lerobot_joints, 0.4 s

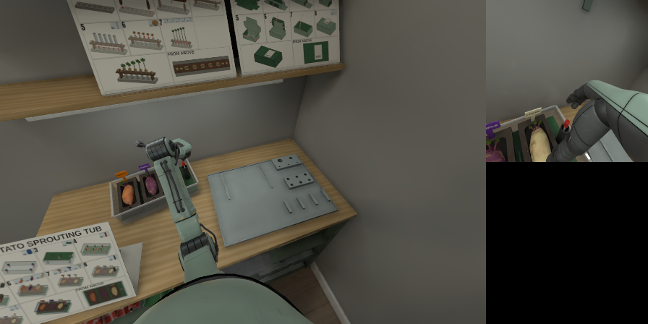R joints -12 33 96 -18 -88 50, 778 108 197, 25 25 -93, 79 -61 5, 112, tips 20 -11 148, 29 122 150, 8 117 150, -14 48 79. Torso joints 676. Base. Camera 108 -22 798, 68 -19 -71, -27 -96 0
{"j1.pos": -11.8, "j2.pos": 33.3, "j3.pos": 96.1, "j4.pos": -17.6, "j5.pos": -88.1, "j6.pos": 49.9, "grip.pos": 97, "thumb_x.pos": 19.7, "thumb_y.pos": -11.0, "thumb_z.pos": 147.9, "index_x.pos": 28.6, "index_y.pos": 122.5, "index_z.pos": 150.0, "middle_x.pos": 7.5, "middle_y.pos": 117.2, "middle_z.pos": 150.2, "ring_x.pos": -13.5, "ring_y.pos": 48.4, "ring_z.pos": 79.3, "t1.pos": 676.1, "forward.pos": 0.0, "left.pos": 0.0, "turn_left.pos": 0.0}

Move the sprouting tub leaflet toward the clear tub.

{"j1.pos": -12.2, "j2.pos": 33.2, "j3.pos": 96.3, "j4.pos": -17.4, "j5.pos": -88.4, "j6.pos": 49.7, "grip.pos": 98, "thumb_x.pos": 19.3, "thumb_y.pos": -9.9, "thumb_z.pos": 148.5, "index_x.pos": 30.8, "index_y.pos": 119.1, "index_z.pos": 150.2, "middle_x.pos": 8.1, "middle_y.pos": 121.2, "middle_z.pos": 149.7, "ring_x.pos": -13.6, "ring_y.pos": 48.9, "ring_z.pos": 78.7, "t1.pos": 676.1, "forward.pos": 0.0, "left.pos": 0.0, "turn_left.pos": 0.0}
